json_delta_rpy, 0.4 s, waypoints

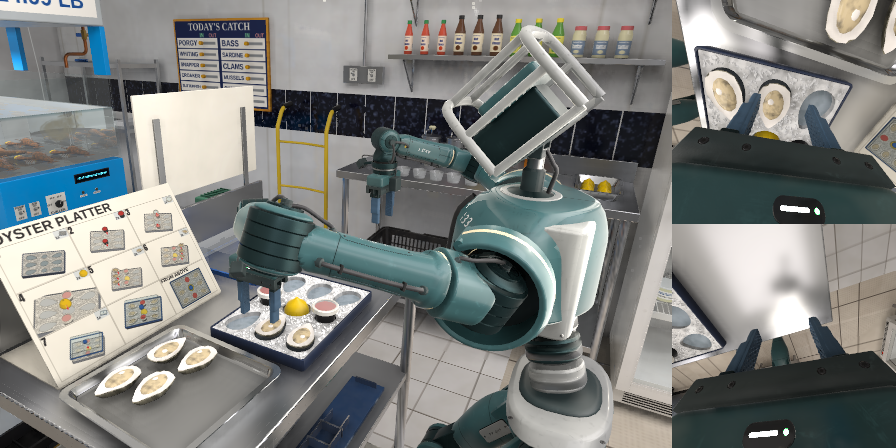R 419 -290 153, -2 0 -100, -11 -99 0, 67. L 487 189 75, 0 1 -100, 100 -1 0, 63. Base. Camera -37 861 576, 43 -83 -34, -88 -47 2

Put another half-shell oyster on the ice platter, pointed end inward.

{"right": {"position": {"x": 0.1, "y": 0.5, "z": 0.3}}, "left": {"position": {"x": 109.1, "y": 121.2, "z": 9.6}, "rotation": {"roll": -0.5, "pitch": 0.2, "yaw": -0.7}}, "base": {"forward": -0.2, "left": 0.0, "turn_left": 0.0}}
